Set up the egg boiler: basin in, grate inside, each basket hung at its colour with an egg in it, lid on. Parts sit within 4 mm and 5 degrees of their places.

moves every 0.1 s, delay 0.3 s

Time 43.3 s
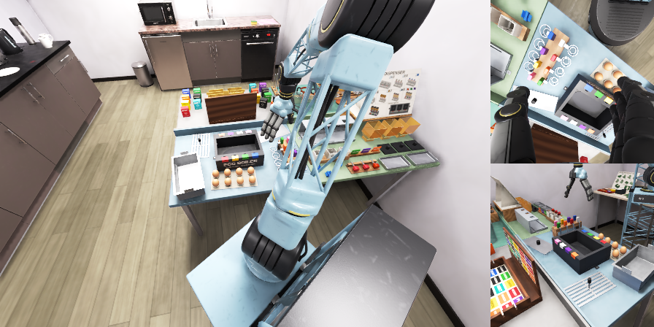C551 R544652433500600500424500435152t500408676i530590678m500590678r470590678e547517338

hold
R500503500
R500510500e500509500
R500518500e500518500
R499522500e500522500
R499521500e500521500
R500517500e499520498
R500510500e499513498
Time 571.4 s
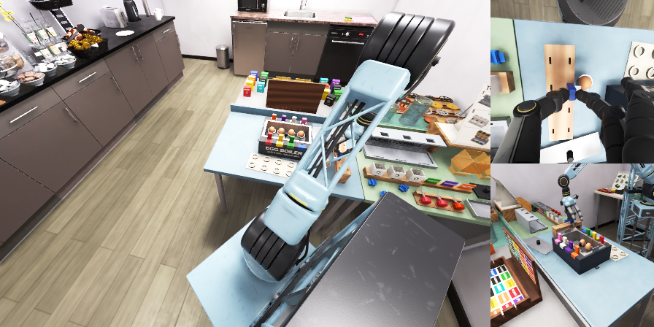C551 R626673410485598489404488525009t500483676i530596676m500516678r470595676e575535349

R500500500
hold
hold
hold
hold
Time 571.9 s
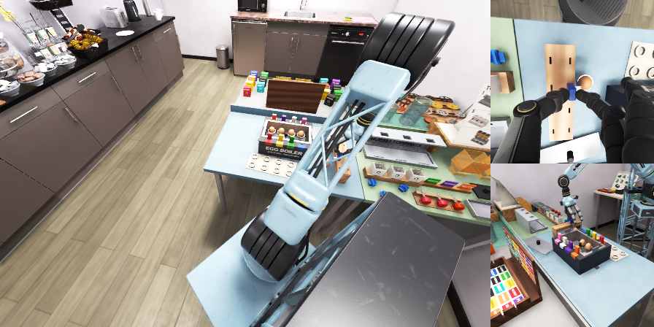C551 R626674410485598489404488525009t500483676i530596676m500516678r470595676e575535349

hold
R499500499t500508497i500499500m500487495
Rt500501500i500499500m500499500
Rt500499500i500501500m500501500
Ri500501500
Rt500499500
Rt500499500m500500499
R500500500t500496500m500503500
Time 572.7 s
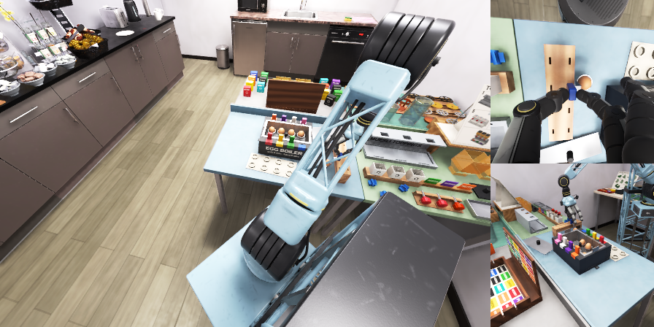C551 R626673410485598489404488525013t500482676i530596676m500518678r470595676e575535348

hold
hold
Ri500509495r500510495
Ri500516491r500517491
Ri500517490r500523486
Ri500516489r500519487
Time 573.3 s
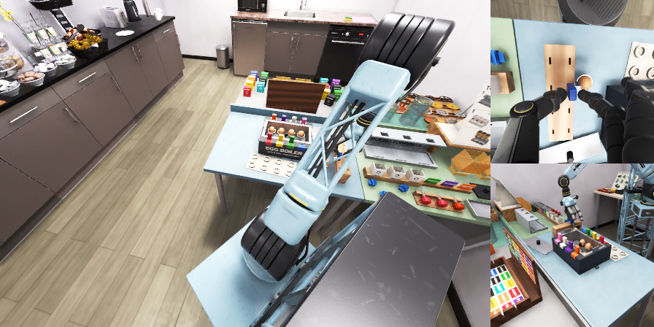C551 R626674410485598489404488525020t500478676i530600674m500521678r470599674e575535349

Ri500512490
Ri500511491r500507494
R500501500r500504496
R500503500500499500500
R499505500500499499500r500503497
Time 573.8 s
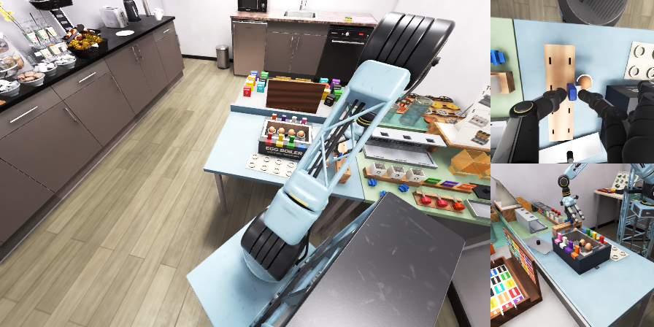C551 R626674410485598489404488525020t500478676i530622659m500521678r470622659e575535349

R499506500500499499500r500503497
R499505500500499499500r500503497
Rr500503497
hold
Rr500503497
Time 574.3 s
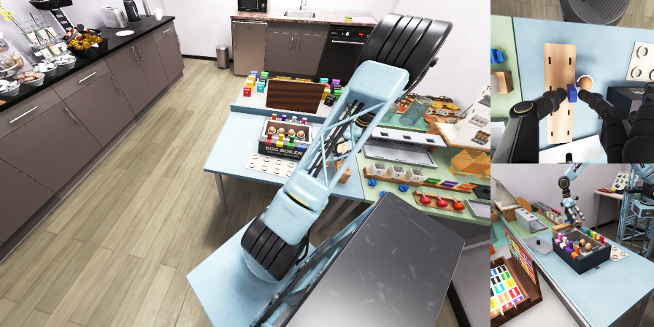C551 R625676410487598489403489524020t500478676i530624657m500521678r470620661e575536349

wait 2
Rt500503500m500496500r500506495
Rt500505500m500494500
Rt500505500
Rt500505500m500494500
Rt500502499m500496498r500501499
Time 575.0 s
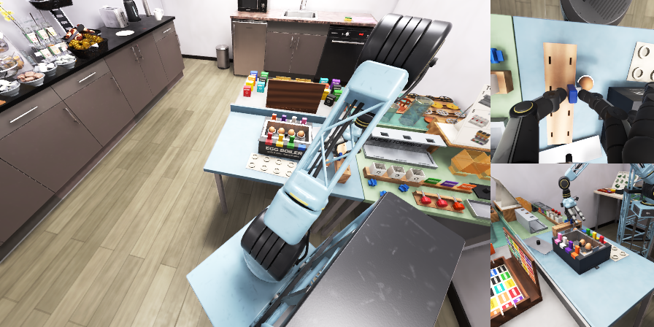C551 R625676410487598489403490524018t500478676i530624657m500519678r470620661e575536349

Rt500502498i500495504m500494497r500498502
Ri500493506r500495504
R500500500i500493506m500495498r500495504
Rt500503499i500492506r500496503
Rm500496499r500495504
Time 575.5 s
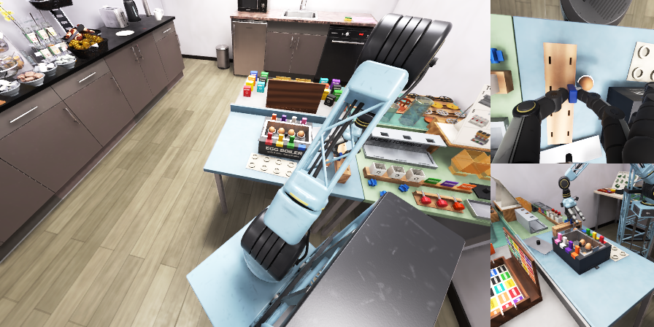C551 R625676410487598489403490524012t500481676i530622659m500516678r470623659e575536349

Rr500494504
Rt500506498i500497502m500492497
Rt500510496i500495503m500484493r500495503
Rt500514495i500492505m500478490r500492505
Ri500492505r500492505
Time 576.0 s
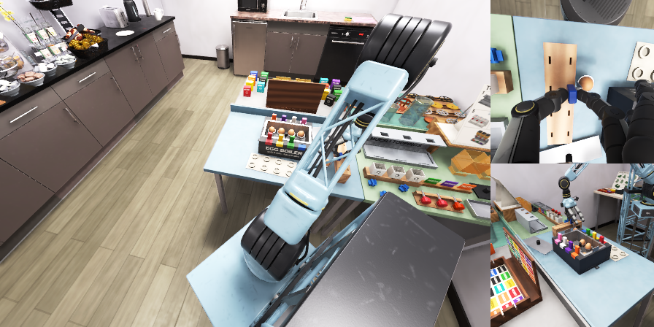C551 R625676410487598489403490524012t500481675i530613666m500516678r470613666e575536350

Ri500492505r500492505
Ri500492505r500492505
Ri500492504r500491504
Rr500493503
hold
